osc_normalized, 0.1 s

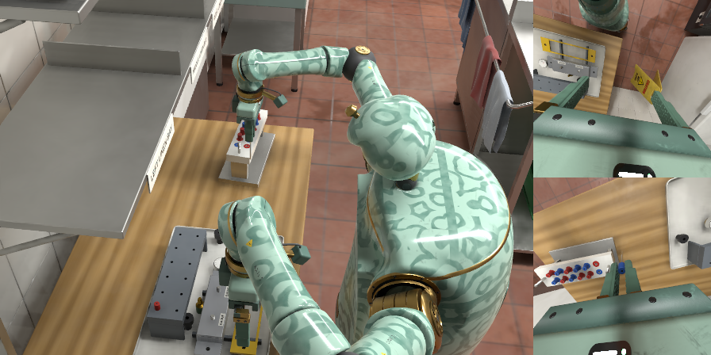R 407 -436 216, 1 1 -100, 8 100 1, 12. L 322 230 352, 0 0 -100, 0 100 0, 110. Base. Camera 233 870 1221, 7 -75 -66, -99 -11 2

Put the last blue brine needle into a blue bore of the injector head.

[0.035, -0.131, 0.014, -0.003, 0.005, -0.011, 0.84, 0.000, 0.000, 0.000, 0.000, 0.000, 0.000, -1.00, 0.000, 0.000, 0.000]
